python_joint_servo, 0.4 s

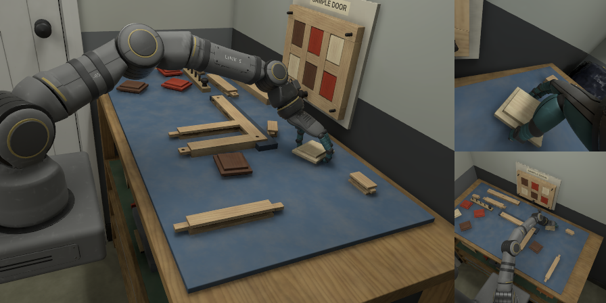R joints -30 66 -41 54 1 46 90, 694 28 26, 28 9 -96, 38 -93 2, 71, tips 13 -3 104, 18 81 105, 4 80 105. Torso joints 525. Base. Camera 150 -642 482, 36 79 -49, 92 -39 6
arm.servo_j([-0.519, 1.145, -0.720, 0.937, 0.017, 0.808, 1.566])
arm.gripper.move(0.071)
arm.move_thumb(0.013, -0.003, 0.104)
arm.move_index(0.018, 0.081, 0.105)
arm.move_middle(0.004, 0.080, 0.105)
torso.move(0.525)
base.move(0.000, 0.000, 0.000)

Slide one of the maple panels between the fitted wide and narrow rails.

arm.servo_j([-0.520, 1.132, -0.721, 0.939, 0.016, 0.817, 1.559])
arm.gripper.move(0.053)
arm.move_thumb(0.013, 0.015, 0.105)
arm.move_index(0.018, 0.069, 0.106)
arm.move_middle(0.004, 0.074, 0.105)
